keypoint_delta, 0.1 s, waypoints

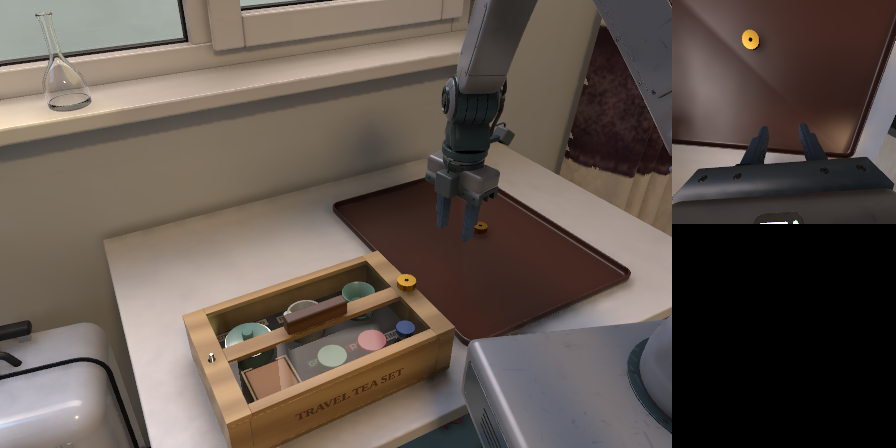R 195 498 748, 0 100 0, 62 0 -78, 43. Base. Camera 594, -1 55 84, 100 1 0

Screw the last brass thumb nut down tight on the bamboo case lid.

R533516548478501465523500535 B500500500
